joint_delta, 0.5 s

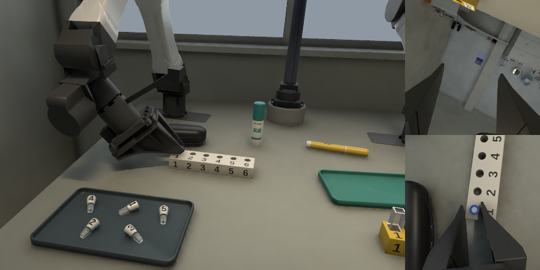R joints -4 24 112 63 56 60, 327 -190 836, -23 58 -79, 94 35 -1, 24. L joints -12 -46 166 -15 71 8, 353 300 917, 96 -13 -24, 7 97 -22, 75. Camera 841 -2 1083, -89 -25 -38, -27 96 2

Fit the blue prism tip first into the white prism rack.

R498486468551505490521
